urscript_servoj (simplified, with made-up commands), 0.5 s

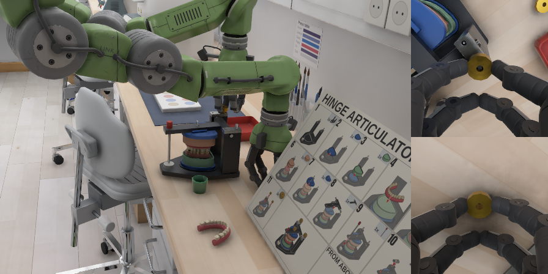R joints -15 15 46 24 148 102 -139, 574 -67 868, 0 0 -100, 54 -84 0, 18, tips 18 -17 146, 18 17 146, -18 6 142, -18 -6 142. L joints -13 1 56 54 122 146 5, 533 97 995, 0 0 -100, 63 78 0, 18, tips 18 17 147, 18 -17 147, -18 -6 143, -18 6 143. Torso joints 812. Base. Camera 150 -924 1396, 27 87 -41, 96 -28 4
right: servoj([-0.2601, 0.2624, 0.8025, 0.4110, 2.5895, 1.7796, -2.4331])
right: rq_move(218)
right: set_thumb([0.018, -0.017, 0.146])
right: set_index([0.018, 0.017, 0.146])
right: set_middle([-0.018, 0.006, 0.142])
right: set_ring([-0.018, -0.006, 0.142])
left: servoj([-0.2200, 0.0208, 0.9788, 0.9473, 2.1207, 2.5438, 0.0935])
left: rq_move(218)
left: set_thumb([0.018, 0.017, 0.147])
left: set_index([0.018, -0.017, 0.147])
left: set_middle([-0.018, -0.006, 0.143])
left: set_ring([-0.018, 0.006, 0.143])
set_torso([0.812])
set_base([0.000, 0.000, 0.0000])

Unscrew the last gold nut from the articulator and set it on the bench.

right: servoj([-0.2600, 0.2665, 0.7917, 0.4103, 2.5941, 1.7699, -2.4288])
right: rq_move(248)
right: set_thumb([0.019, -0.002, 0.140])
right: set_index([0.019, -0.004, 0.138])
right: set_middle([-0.018, -0.002, 0.139])
right: set_ring([-0.018, 0.002, 0.139])
left: servoj([-0.1762, 0.0887, 0.7832, 1.1342, 2.0003, 2.6882, 1.1494])
left: rq_move(247)
left: set_thumb([0.019, 0.002, 0.141])
left: set_index([0.018, 0.003, 0.138])
left: set_middle([-0.018, 0.002, 0.139])
left: set_ring([-0.018, -0.002, 0.139])
set_torso([0.815])
